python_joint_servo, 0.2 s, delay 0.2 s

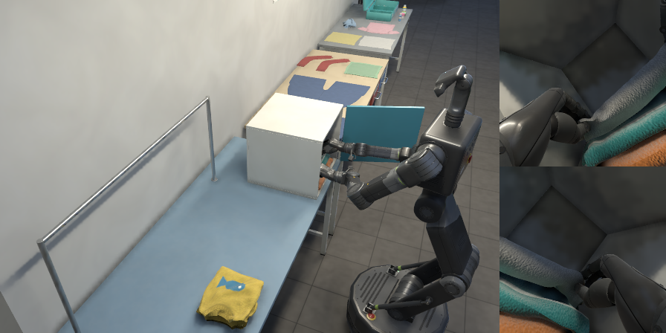R joints 21 15 -18 67 -35 2 55, 642 -198 96, 72 16 -67, 66 15 74, 0, tips 23 48 121, 22 65 127, 3 56 125, -13 51 122, -27 53 109. L joints 41 5 -84 61 -49 -75 111, 585 21 87, 76 17 -63, -61 -13 -78, 0, tips 16 -40 124, 23 -54 127, 3 -51 128, -13 -47 122, -28 -49 109. Torso joints 394. Base. Camera -256 1671 1439, 49 -65 -58, -80 -59 -2
right.servo_j([0.360, 0.267, -0.320, 1.172, -0.610, 0.043, 0.956])
right.gripper.move(0.000)
right.move_thumb(0.023, 0.048, 0.121)
right.move_index(0.022, 0.065, 0.127)
right.move_middle(0.003, 0.056, 0.125)
right.move_ring(-0.013, 0.051, 0.122)
right.move_little(-0.027, 0.053, 0.109)
left.servo_j([0.715, 0.081, -1.461, 1.067, -0.857, -1.311, 1.937])
left.gripper.move(0.000)
left.move_thumb(0.016, -0.040, 0.124)
left.move_index(0.023, -0.054, 0.127)
left.move_middle(0.003, -0.051, 0.128)
left.move_ring(-0.013, -0.047, 0.122)
left.move_little(-0.028, -0.049, 0.109)
torso.move(0.394)
base.move(0.000, 0.000, 0.000)

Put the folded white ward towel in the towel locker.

right.servo_j([0.345, 0.286, -0.331, 1.208, -0.600, 0.024, 0.965])
right.gripper.move(0.012)
right.move_thumb(0.013, 0.030, 0.124)
right.move_index(0.021, 0.060, 0.125)
right.move_middle(0.004, 0.061, 0.125)
right.move_ring(-0.013, 0.062, 0.122)
right.move_little(-0.027, 0.063, 0.109)
left.servo_j([0.710, 0.086, -1.459, 1.092, -0.858, -1.328, 1.923])
left.gripper.move(0.003)
left.move_thumb(0.015, -0.036, 0.124)
left.move_index(0.021, -0.058, 0.125)
left.move_middle(0.004, -0.057, 0.125)
left.move_ring(-0.013, -0.057, 0.122)
left.move_little(-0.028, -0.058, 0.109)
